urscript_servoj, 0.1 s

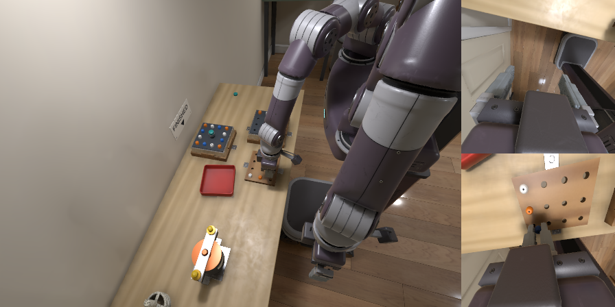R joints -57 59 17 83 0 21 58, 295 178 50, 1 1 -100, -1 -100 -1, 14. L joints 75 6 27 120 0 26 -74, 137 472 244, 0 1 -100, 0 -100 -1, 94. Torso joints 801. Base. Camera 226 624 800, 26 -54 -80, -95 -27 -12
servoj([-0.9996, 1.0256, 0.2917, 1.4446, -0.0066, 0.3675, 1.0136]) # right
rq_move(218) # right
servoj([1.3029, 0.1134, 0.4720, 2.0907, -0.0043, 0.4506, -1.2995]) # left
rq_move(0) # left
set_torso([0.801])
set_base([0.000, 0.000, 0.0000])

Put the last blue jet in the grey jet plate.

servoj([-0.9108, 0.9233, 0.3343, 1.5592, -0.0085, 0.3178, 0.9278]) # right
rq_move(255) # right
servoj([1.3022, 0.1125, 0.4720, 2.0916, -0.0047, 0.4502, -1.2984]) # left
set_base([0.000, 0.000, 0.0001])
